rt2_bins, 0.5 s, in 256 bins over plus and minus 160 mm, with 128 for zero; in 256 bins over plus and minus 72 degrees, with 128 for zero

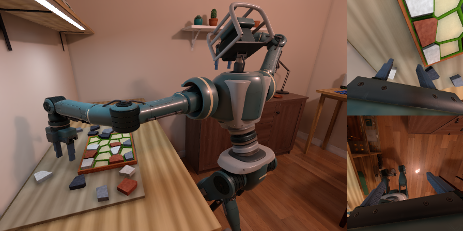R 340 -241 360, 0 0 -100, 0 -100 0, 110. L 228 731 74, -6 6 -100, -80 -60 1, 62. Base. Camera -488 663 462, 80 -49 -36, -53 -85 -1

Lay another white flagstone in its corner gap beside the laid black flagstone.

0 128 128 128 128 128 128 0 125 187 113 132 130 111 112 128 128 128
